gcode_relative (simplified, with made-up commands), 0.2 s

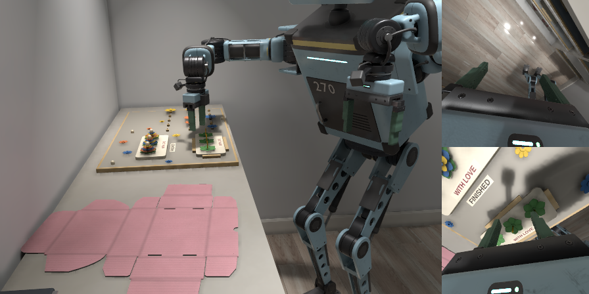R 499 -287 85, 0 1 -100, -85 -53 0, 63. L 450 394 214, 0 0 -100, 0 -100 0, 110. Base. Camera 1199 937 491, -51 -79 -33, -83 55 -2

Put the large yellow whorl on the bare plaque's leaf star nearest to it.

T1 G91 G1 X-12.0 Y-47.3 Z-1.7 A0.1 B-0.1 C0.8 S63.3
